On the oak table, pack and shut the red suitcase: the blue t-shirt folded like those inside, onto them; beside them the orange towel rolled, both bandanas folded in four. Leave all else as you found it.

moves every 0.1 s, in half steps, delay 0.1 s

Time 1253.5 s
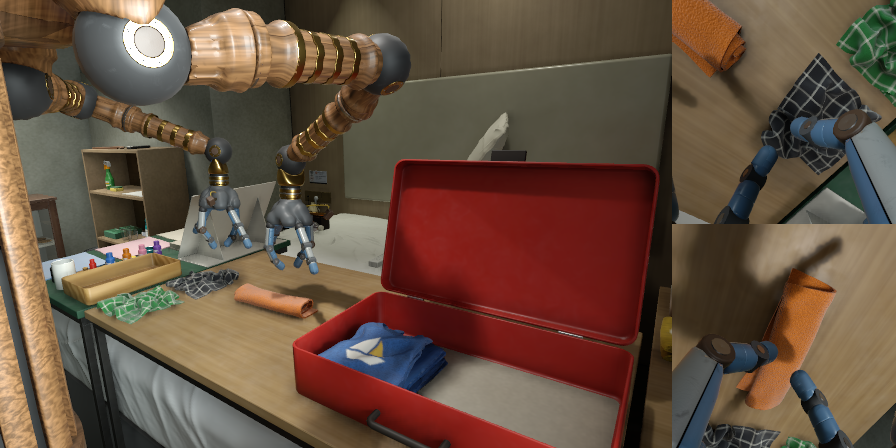C514 R461591531494600495412492453026t500477679i646500657m500523679r355500658e518471460 L403585573495600495432493427026t500523679i646500657m500477679r354500657e309473568

R468490503506512494500e477486523 L458478506504494496500e457476484
R470492503504512494500 L460480504504494496500
R472490503504510494500 L464480504504494496500
R478498499502508496500 L474490499502496496500
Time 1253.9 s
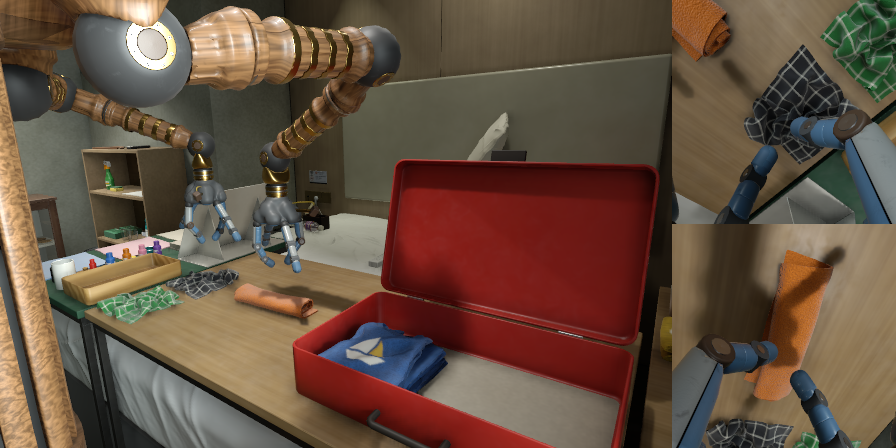C514 R454589532499600498408498462026t500477679i646500657m500523679r355500658e513467464 L394580574498600499436498423026t500523679i646500657m500477679r354500657e298468564

R486496499502504496500 L484490499502498498500
R494498498502502498500 L492494498502498500500
hold
hold
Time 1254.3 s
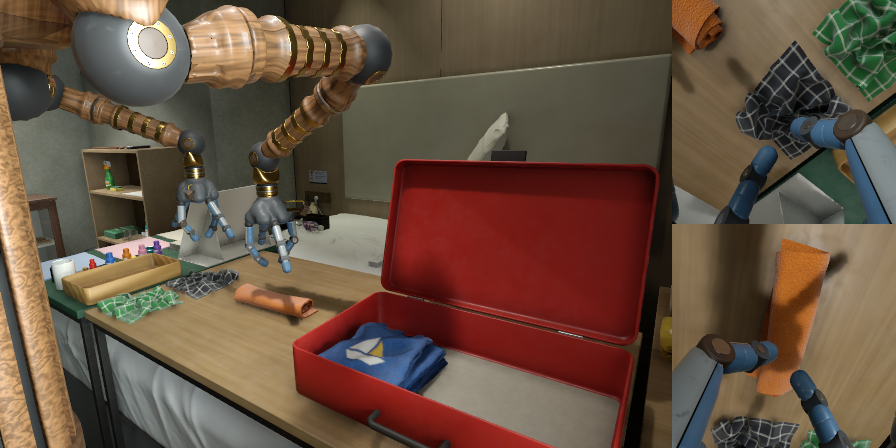C514 R451589533501600500406501465026t500477679i646500657m500523679r355500658e512467465 L390579575500600500438500422026t500523679i646500657m500477679r354500657e295467562

L500498498
Rt500499500
Rt500487504i495500504m500512504r504500504
Rt500461508i484500512m500540508r516500511
